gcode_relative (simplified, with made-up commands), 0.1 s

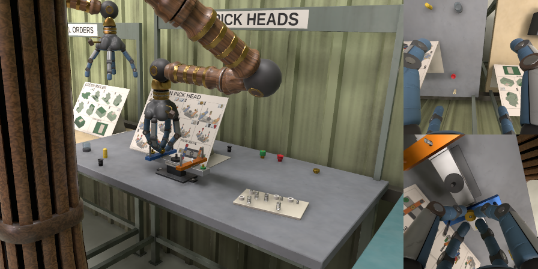R 417 -4 99, 0 0 -100, -32 95 0, 26, tips 0 -25 179, 21 1 177, 6 21 177, -23 7 178. L 566 470 318, 0 0 -100, -73 68 0, 195, tips 0 110 179, 110 0 179, 0 -109 179, -110 0 179. Base. Camera -524 -940 507, 76 60 -26, 63 -78 3

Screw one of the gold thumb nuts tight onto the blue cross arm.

T1 G91 G1 X5.9 Y-10.0 Z10.9 A0.0 B0.0 C0.0 S35.1
T1 M100 (ring) -0.3 -1.4 -1.1
T2 G91 G1 X0.1 Y0.4 Z-0.2
